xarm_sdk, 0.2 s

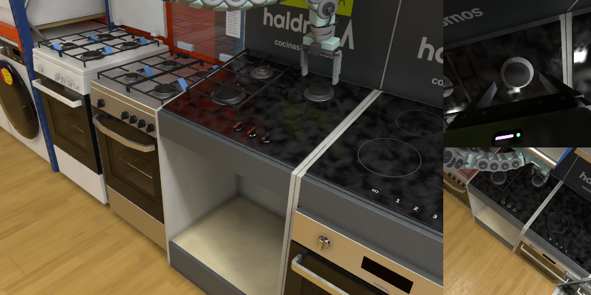R 780 -87 977, 18 6 -98, 35 -94 0, 110. Base. Camera -135 -1106 1484, 40 76 -52, 89 -46 1
arm.set_servo_cartesian([780.3, -87.1, 977.0, 179.9, -10.8, 20.7])
arm.set_gripper_position(850)
base.move(0.0, 0.0, 0.0)

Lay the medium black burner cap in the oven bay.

arm.set_servo_cartesian([784.3, -85.8, 960.0, 179.9, -10.8, 20.7])
arm.set_gripper_position(726)
